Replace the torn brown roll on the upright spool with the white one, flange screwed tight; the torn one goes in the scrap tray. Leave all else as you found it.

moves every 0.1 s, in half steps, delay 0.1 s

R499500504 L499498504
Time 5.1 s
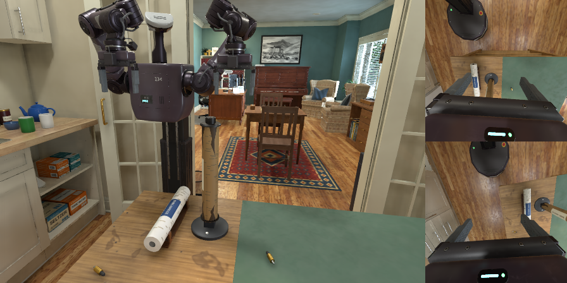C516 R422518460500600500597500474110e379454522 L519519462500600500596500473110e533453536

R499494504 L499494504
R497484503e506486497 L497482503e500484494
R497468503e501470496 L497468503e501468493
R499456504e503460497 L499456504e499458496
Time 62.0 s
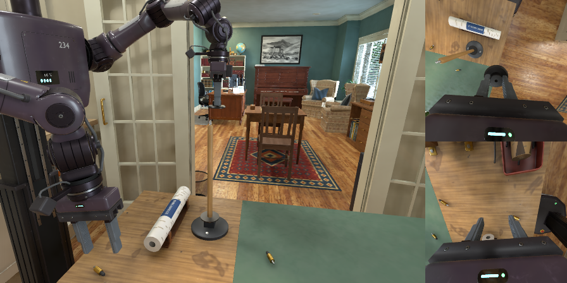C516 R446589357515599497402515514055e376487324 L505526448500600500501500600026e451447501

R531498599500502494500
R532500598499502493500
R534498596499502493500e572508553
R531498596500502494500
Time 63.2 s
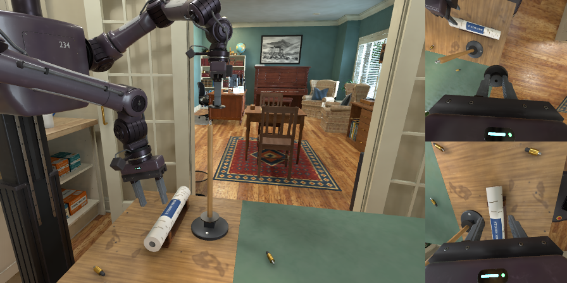C516 R461589400523597495404524517055e406493346 L505525448500600500501500600026e451446501

hold
R497500500
R497500497
hold
hold
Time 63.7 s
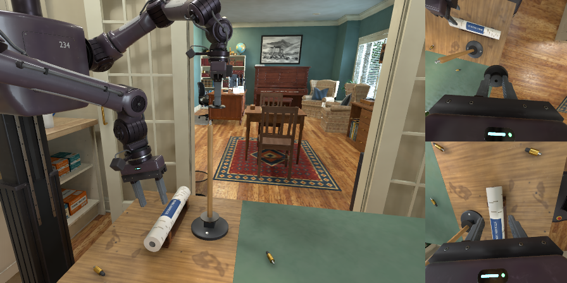C516 R461589400523597495404524517055e406493346 L505525448500600500501500600026e451446501

hold
R501502518500500500509
R507508538
R511514557
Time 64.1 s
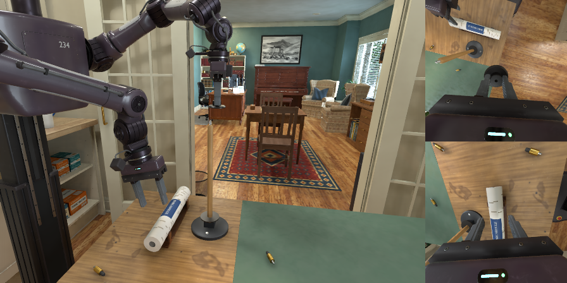C516 R461589401523597496404524517055e407494347 L505525448500600500501500600026e451446501

R517520568e536518560
R520536562500500497500e532522561
R518554547
R517562523
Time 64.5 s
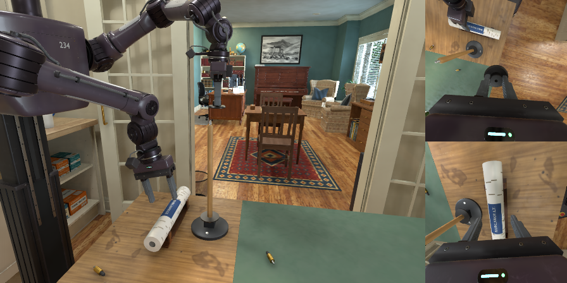C516 R465595414524597495404524517064e414498359 L505526448500600500501500600026e451446501

R514560503
R509548494
R504534496
R501516499
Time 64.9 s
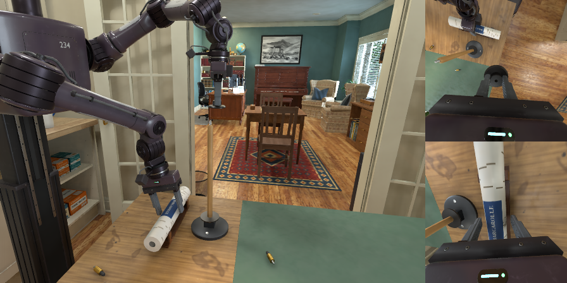C516 R469608417524597495405524517064e415505366 L505526448500600500501500600026e451446501

R499504499
hold
hold
hold
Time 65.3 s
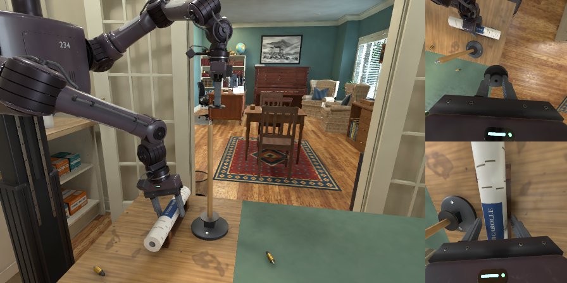C516 R469610417524597496405525517064e415507366 L505525448500600500501500600026e451446501

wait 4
R497498497500500500478
hold
R497498500
hold
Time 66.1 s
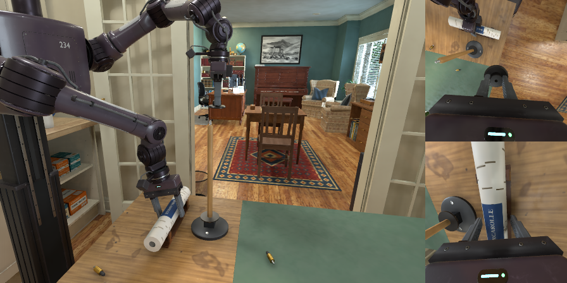C516 R469610417524597496405524517056e415507366 L505526448500600500501500600026e451446501

hold
hold
R497486500
R497462500500500500494
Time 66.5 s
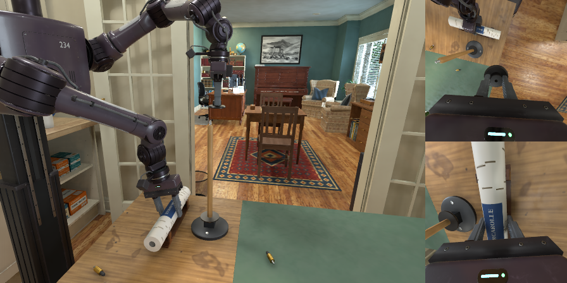C516 R469610417524597495405524517047e415507366 L505526448500600500501500600026e451446501

R499434499503502497500
R500408497509504494500e495452463
R504402496514508489500e485454450
R507408496523512483500e471468439
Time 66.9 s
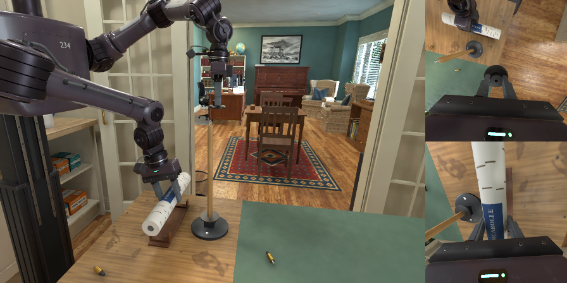C516 R470594417527596499406527521047e414500361 L505526448500600500501500600026e451446501

R507414496526516480500e462476433
R509416494527516479500e456484436
R510416496527514479500e455486443
R508416497527514479500e454488447
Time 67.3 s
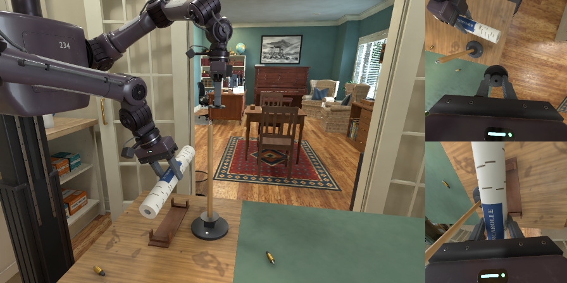C516 R472576416542590514414535537047e406494346 L505526448500600500501500600026e451446501

R508416497527516479500e454492453
R507416496527516479500e454494462
R509414494527516479500e454496462
R509414494527514479500e453496467
